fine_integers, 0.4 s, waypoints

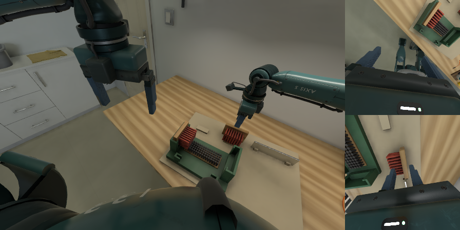R 539 -161 923, 0 1 -100, 96 -27 0, 36. L 305 178 1137, 0 0 -100, 0 -100 0, 110. Base. Camera 109 20 1323, 69 18 -70, 25 -97 0
53939,-16143,92315,-24991,-18964,-102,3622,30451,17792,113675,31391,22,9,11000,0,0,0

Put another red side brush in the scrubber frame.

54366,-17104,90899,-25537,-18343,-56,3622,30455,17809,113673,31393,21,7,11000,-14,4,-1
